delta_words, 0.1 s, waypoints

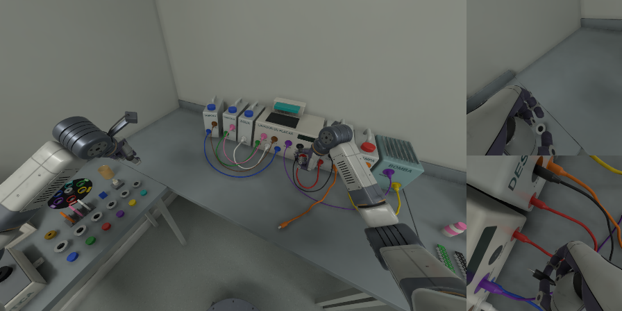R 275 487 507, -60 56 58, 52 82 -26, 0, tips 18 39 105, 18 60 108, 7 45 62, -10 42 56, -22 41 51. L -340 384 397, 22 96 19, 67 0 -74, 13, tips 17 -28 107, 17 -67 108, 7 -44 74, -10 -40 66, -21 -39 60. Base. Head 0 43. Camera 581, 0 68 73, 100 0 0

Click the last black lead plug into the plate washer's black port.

R right 14 up 1 away 30 tipaway 0t505527477i507470476m500500500r500499501l501499501 L away 1 open 1t500501499i500499500m500500500r500500500l500500500 B500500500 E502500
